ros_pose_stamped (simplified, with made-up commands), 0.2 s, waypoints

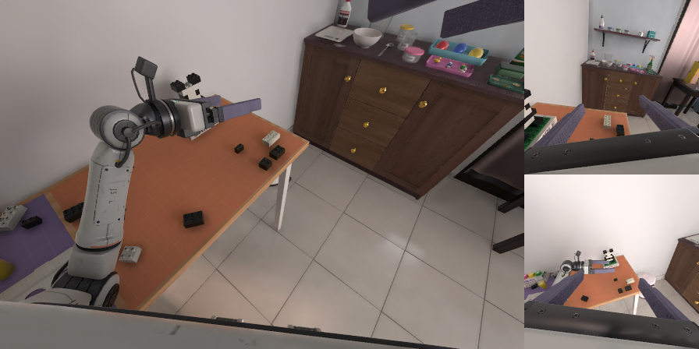R 378 -116 452, 62 62 -48, 59 -77 -24, 128. L 586 117 220, 78 -57 -28, -50 -82 29, 128. Base. Camera 145 7 502, 62 6 -78, 10 -100 0
right_pose: {position: {x: 0.3776, y: -0.1164, z: 0.4522}, orientation: {x: -0.832, y: -0.215, z: -0.441, w: 0.257}}
right_gripper: {position: 0.1280}
left_pose: {position: {x: 0.5861, y: 0.1166, z: 0.2198}, orientation: {x: 0.789, y: -0.131, z: 0.536, w: 0.270}}
left_gripper: {position: 0.1280}
base: {forward: 0.0000, left: 0.0000, turn_left: 0.000}

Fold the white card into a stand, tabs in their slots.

right_pose: {position: {x: 0.3774, y: -0.1163, z: 0.4524}, orientation: {x: -0.832, y: -0.215, z: -0.442, w: 0.257}}
left_pose: {position: {x: 0.5860, y: 0.1170, z: 0.2198}, orientation: {x: 0.789, y: -0.131, z: 0.536, w: 0.270}}
base: {forward: 0.0000, left: 0.0000, turn_left: 0.121}
